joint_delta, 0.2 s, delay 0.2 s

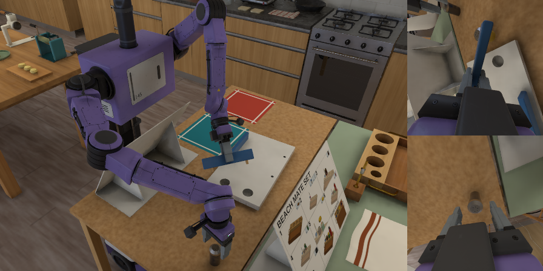R joints 85 35 79 54 -58 -91 -30, 640 -305 887, 0 0 -100, 97 -23 0, 66. L joints 137 -8 24 119 -13 29 -110, 500 0 939, 55 -43 -71, -56 44 -70, 18. Torso joints 785. Base. Camera 907 -772 1724, -44 66 -61, 83 56 0

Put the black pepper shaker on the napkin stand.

R452477507456468551465500 L499500500500500501500482 B500500500
